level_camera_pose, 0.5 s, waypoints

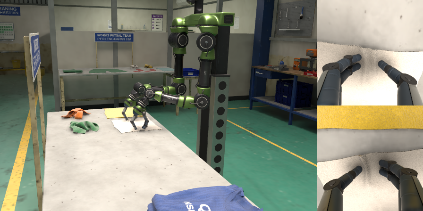R -202 622 2161, -1 100 0, 95 1 30, 38, tips 0 -27 145, 12 28 146, -12 28 146. L -120 622 1944, 0 100 0, -93 0 -36, 38, tips 0 27 145, 12 -28 146, -12 -29 146. Base. Camera 1441, 0 23 97, 100 -1 0
R449655790499600500595501530038t500500500i500500500m500500500 L470656736500600500407500464038t500500500i500500500m500500500 B500500500

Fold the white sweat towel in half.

R450656790500600500595500530023t500509500i500493500m500494500 L470656736500600500407500464025t500492501i500507501m500507501
